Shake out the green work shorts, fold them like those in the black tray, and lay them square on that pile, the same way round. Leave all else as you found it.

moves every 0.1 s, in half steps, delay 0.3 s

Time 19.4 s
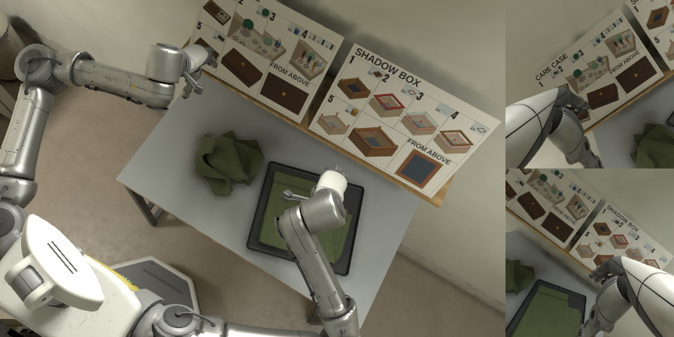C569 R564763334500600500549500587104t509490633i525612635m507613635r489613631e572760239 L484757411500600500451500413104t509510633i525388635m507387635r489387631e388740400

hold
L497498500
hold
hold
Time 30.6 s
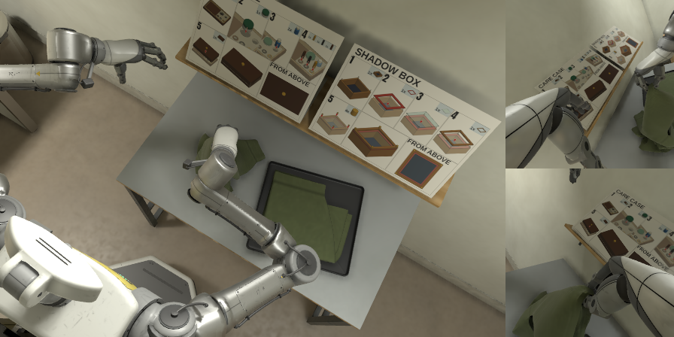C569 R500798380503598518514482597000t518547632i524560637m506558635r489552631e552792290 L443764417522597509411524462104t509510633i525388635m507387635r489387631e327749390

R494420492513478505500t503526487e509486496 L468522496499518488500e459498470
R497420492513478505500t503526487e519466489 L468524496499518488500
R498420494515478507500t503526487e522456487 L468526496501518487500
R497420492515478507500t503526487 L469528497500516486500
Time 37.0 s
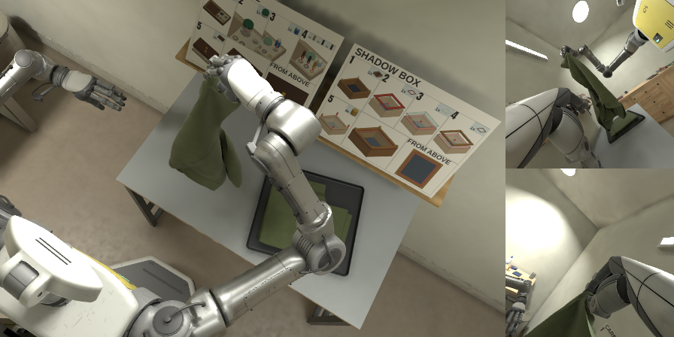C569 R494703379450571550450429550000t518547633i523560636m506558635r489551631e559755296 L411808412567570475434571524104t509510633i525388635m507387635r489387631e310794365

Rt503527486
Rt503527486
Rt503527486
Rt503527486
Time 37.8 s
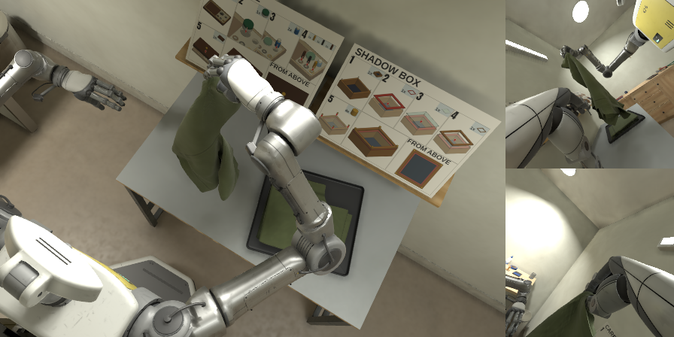C569 R494703379450571550450429550000t518547633i523560636m506558635r489551631e559755296 L411808412567570475434571524104t509510633i525388635m507387635r489387631e310794365

Rt503527486
Rt503527486
Rt503527486
Rt503527486
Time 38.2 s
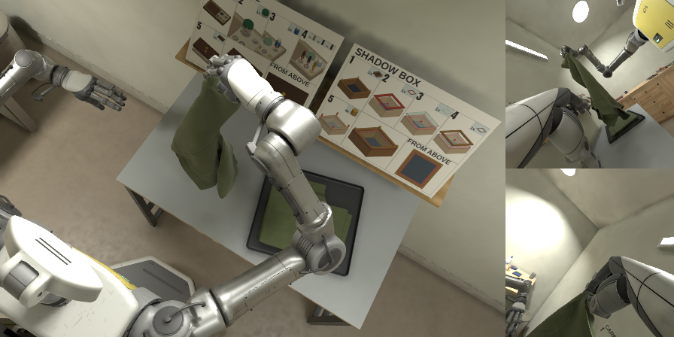C569 R494703379450571550450429550000t518547633i523560636m506558635r489551631e559755296 L411808412567570475434571524104t509510633i525388635m507387635r489387631e310794365

Rt503527486
Rt503527486
Rt503527486
Rt503527486
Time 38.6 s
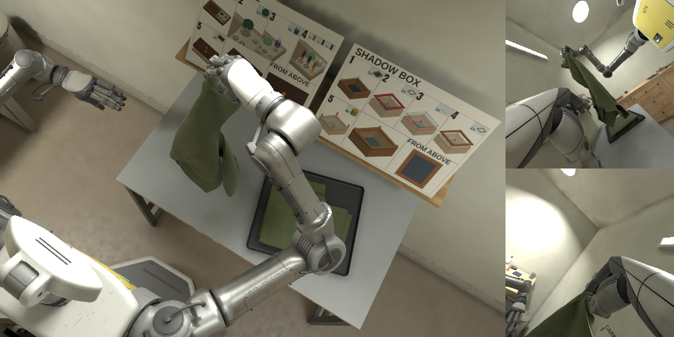C569 R494703379450571550450429550000t518547633i523560636m506558635r489551631e559755296 L411808412567570475434571524104t509510633i525388635m507387635r489387631e310794365

Rt503527486
Rt503527486
Rt503527486
Rt503527486
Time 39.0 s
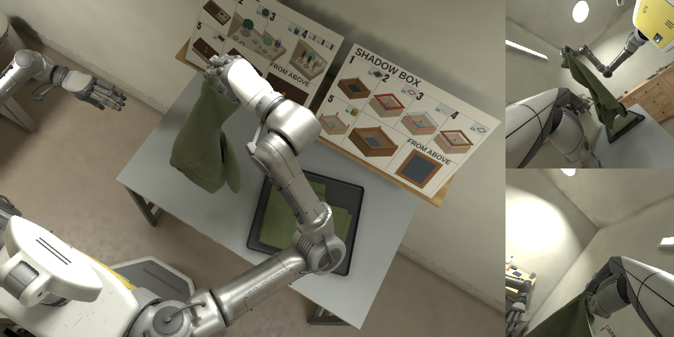C569 R494703379450571550450429550000t518547633i523560636m506558635r489551631e559755296 L411808412567570475434571524104t509510633i525388635m507387635r489387631e310794365

Rt503527486
Rt503527486
Rt503527486
Rt503527486
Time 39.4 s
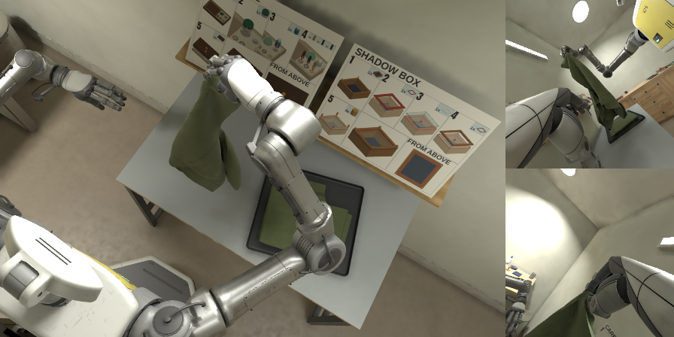C569 R494703379450571550450429550000t518547633i523560636m506558635r489551631e559755296 L411808412567570475434571524104t509510633i525388635m507387635r489387631e310794365

Rt503527486
Rt503527486
Rt503527486
Rt503527486
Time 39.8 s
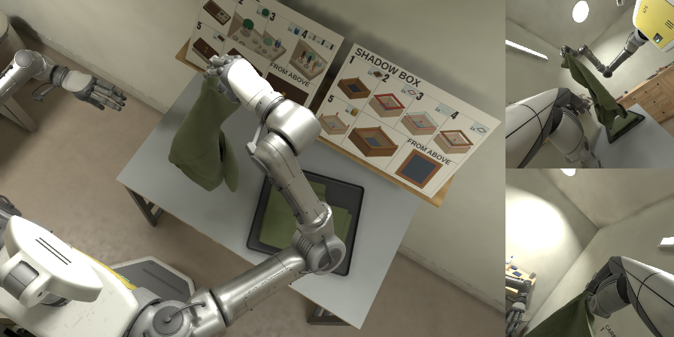C569 R494703379450571550450429550000t518547633i523560636m506558635r489551631e559755296 L411808412567570475434571524104t509510633i525388635m507387635r489387631e310794365

Rt503527486
Rt503527486
Rt503527486
Rt503527486
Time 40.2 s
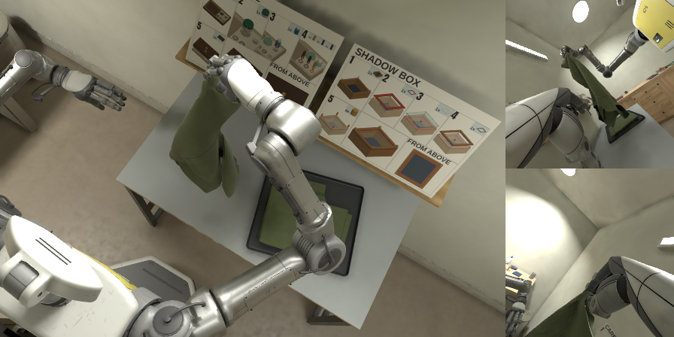C569 R494703379450571550450429550000t518547633i523560636m506558635r489551631e559755296 L411808412567570475434571524104t509510633i525388635m507387635r489387631e310794365

Rt503527486
Rt503527486
Rt503527486
Rt503527486
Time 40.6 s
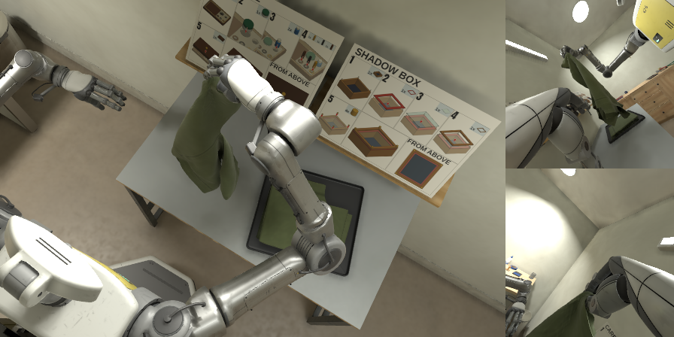C569 R494703379450571550450429550000t518547633i523560636m506558635r489551631e559755296 L411808412567570475434571524104t509510633i525388635m507387635r489387631e310794365

Rt503527486
Rt503527486
Rt503527486
Rt503527486
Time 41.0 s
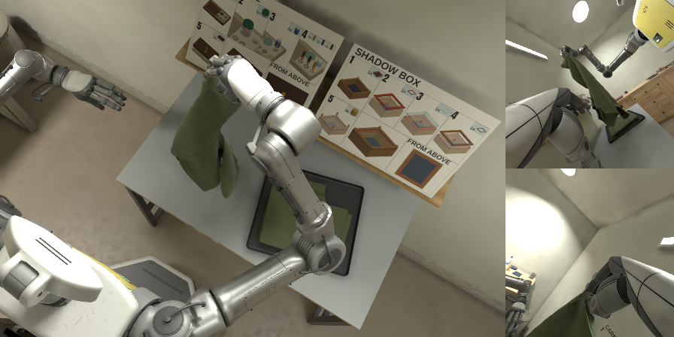C569 R494703379450571550450429550000t518547633i523560636m506558635r489551631e559755296 L411808412567570475434571524104t509510633i525388635m507387635r489387631e310794365

Rt503527486
Rt503527486
Rt503527486
Rt503527486
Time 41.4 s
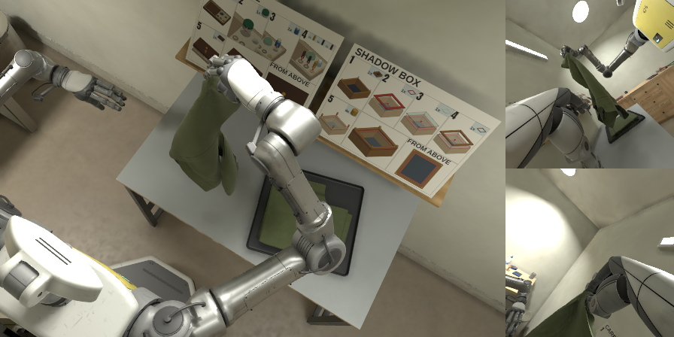C569 R494703379450571550450429550000t518547633i523560636m506558635r489551631e559755296 L411808412567570475434571524104t509510633i525388635m507387635r489387631e310794365

Rt503527486
Rt503527486
Rt503527486
Rt503527486
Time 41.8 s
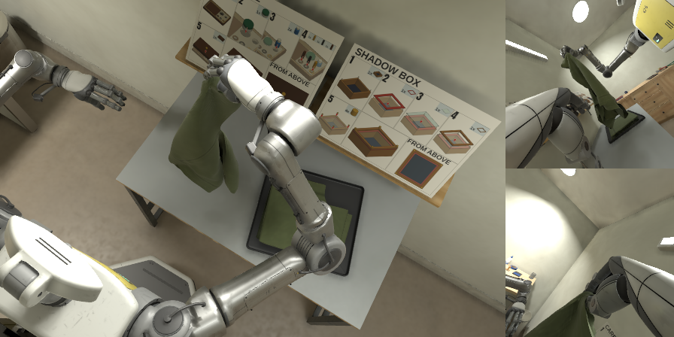C569 R494703379450571550450429550000t518547633i523560636m506558635r489551631e559755296 L411808412567570475434571524104t509510633i525388635m507387635r489387631e310794365

Rt503527486
Rt503527486
Rt503527486
Rt503527486
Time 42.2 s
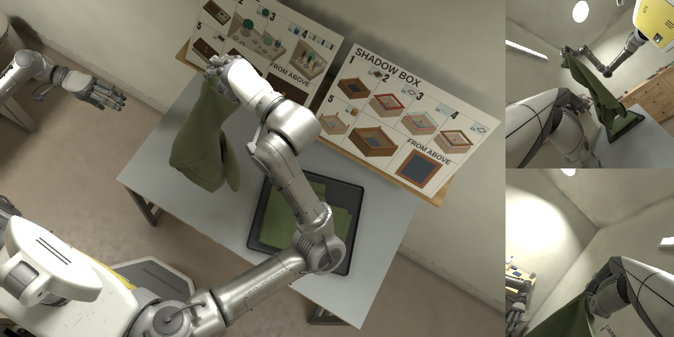C569 R494703379450571550450429550000t518547633i523560636m506558635r489551631e559755296 L411808412567570475434571524104t509510633i525388635m507387635r489387631e310794365

Rt503527486
Rt503527486
Rt503527486
Rt503527486
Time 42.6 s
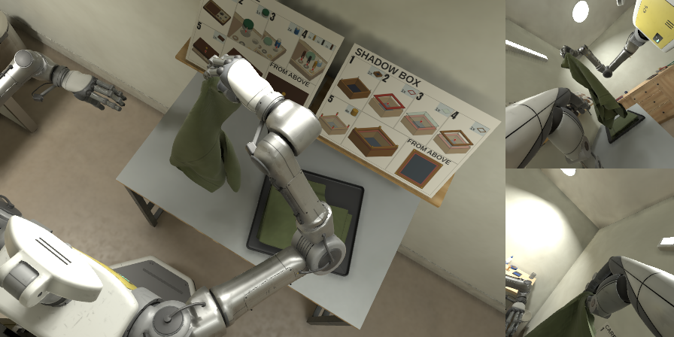C569 R494703379450571550450429550000t518547633i523560636m506558635r489551631e559755296 L411808412567570475434571524104t509510633i525388635m507387635r489387631e310794365

Rt503527486
Rt503527486
Rt503527486
Rt503527486
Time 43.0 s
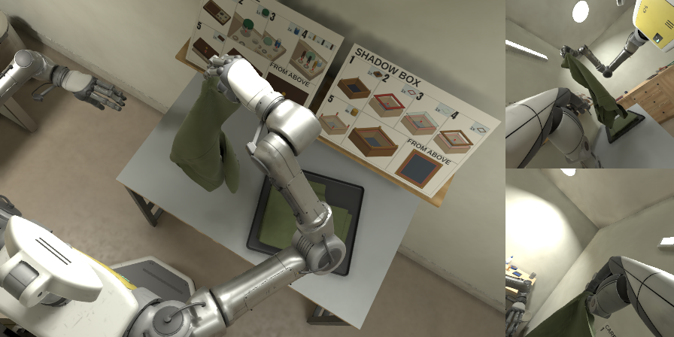C569 R494703379450571550450429550000t518547633i523560636m506558635r489551631e559755296 L411808412567570475434571524104t509510633i525388635m507387635r489387631e310794365

Rt503527486
Rt503527486
Rt503527486
Rt503527486
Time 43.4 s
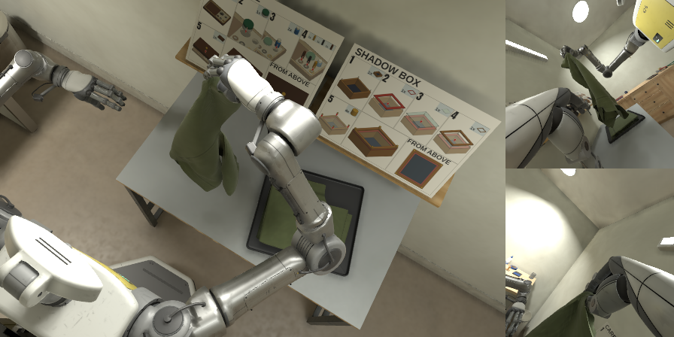C569 R494703379450571550450429550000t518547633i523560636m506558635r489551631e559755296 L411808412567570475434571524104t509510633i525388635m507387635r489387631e310794365

Rt503527486
Rt503527486
Rt503527486
Rt503527486
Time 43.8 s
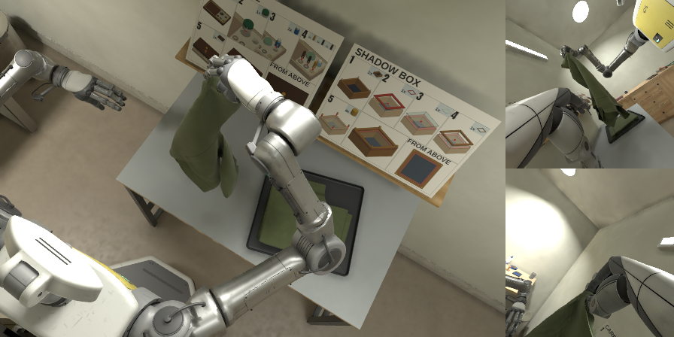C569 R494703379450571550450429550000t518547633i523560636m506558635r489551631e559755296 L411808412567570475434571524104t509510633i525388635m507387635r489387631e310794365

Rt503527486 L502498496t500499500r500501500
Rt503527486 L509504491491498501500i500501500m500501500
Rt503527486 L514510485483496500500r500501500
Rt503527486 L516514481477494499500e505512497
Rt503527486 L519516482474494498500t500499500i500501500m500502500r500502500e505512497
Rt503527486 L521518481473494500500
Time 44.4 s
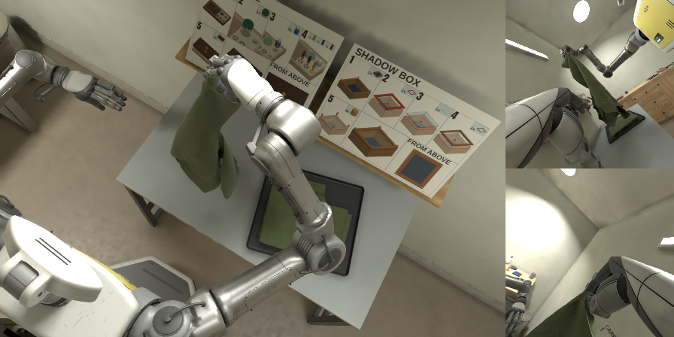C569 R494703379450571550450429550000t518547633i523560636m506558635r489551631e559755296 L412808412566570474433571522104t509509633i525388635m507387635r489388631e310795365

Rt503527486 L522518479473492500500t500498500i500502500
Rt503527486 L523520477472492498500m500501500r500501500e513536484
Rt503527486 L523520477469492497500t500498500i500502500m500502500r500502500e518548480
R501498494t503527486 L524522476467492499500e516542481
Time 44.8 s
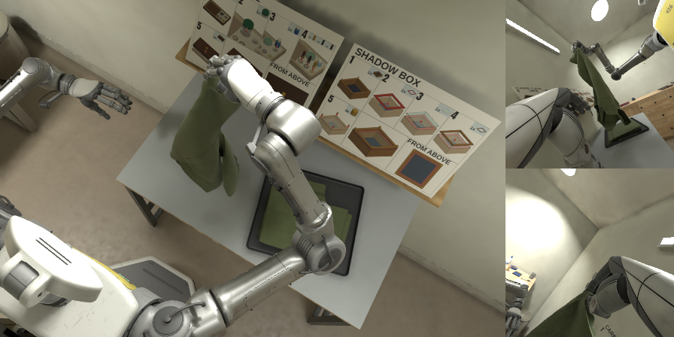C569 R494703379450571550450429550000t518547633i523560636m506558635r489551631e559755296 L416812408568563463433574503102t509508633i525390635m506390635r489389631e311798363

Rt503527486 L524524476468492500500t500498500i500502500e513532484
Rt503527486 L524524476467492499500m500502500r500501500e515536480
Rt503527486 L526524474467492499500t500498500i500502500r500502500e518544473
Rt503527486 L526524474467492499500m500502500r500502500e516540474
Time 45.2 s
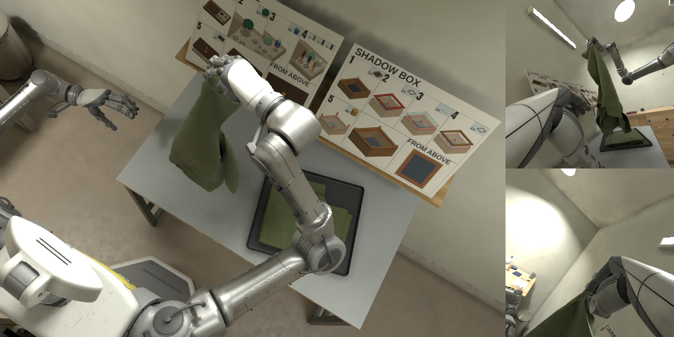C569 R494703379450571550450429550000t518547633i523560636m506558635r489551631e559755296 L422817403571552453434573481098t509506633i525392635m506391635r489391631e313807358

Rt503527486 L525524473464492498500t500498500i500502500m500502500e511528478
Rt503527486 L526526472464490498500m500502500r500502500e508526477
Rt503527486 L526524472466490500500t500498500i500502500e512532472
Rt503527486 L525526473466492500500m500502500r500503500
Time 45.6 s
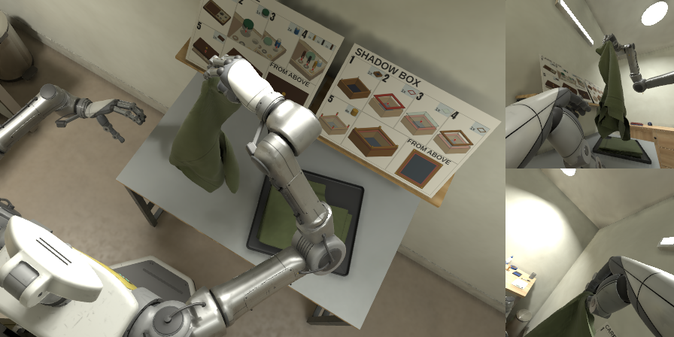C569 R494703379450570550450429550000t518547633i523560636m506558635r489551631e559755296 L427821398574541447436568463094t510504633i525394635m506393635r489393631e315813354

Rt503527486 L526526472464492498500t500498500i500502500r500502500e515532470
Rt503527486 L525526473467492499500m500503500r500502500e514528471
Rt503527486 L525524473467492499500t500498500i500502500m500502500r500502500e510524473
Rt503527486 L525524473466490500500m500502500r500502500e511526470
